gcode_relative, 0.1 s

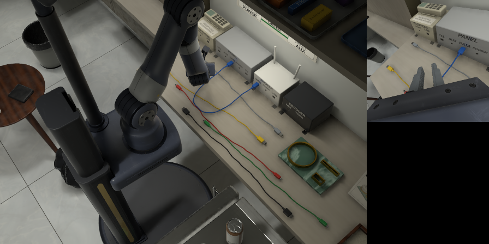R 426 171 111, 44 63 -64, 82 -57 1, 21. Camera -165 -816 1418, 24 51 -83, 84 -54 -9

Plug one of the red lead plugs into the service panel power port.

G91 G1 X-9.4 Y0.8 Z-0.2 A0.1 B0.1 C4.4 S20.7
